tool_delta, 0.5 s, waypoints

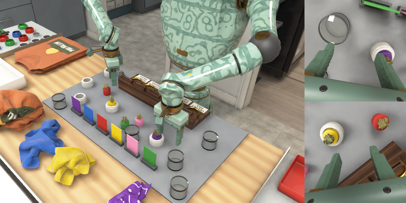R -160 668 1021, 0 100 0, -28 0 96, 49. L 71 686 694, 0 100 -1, -75 1 66, 69. Base. Camera 1646, 1 61 79, 100 -2 0

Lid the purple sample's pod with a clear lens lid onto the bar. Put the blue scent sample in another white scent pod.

R469576511500499543503 L516451518500500500503 B500500500
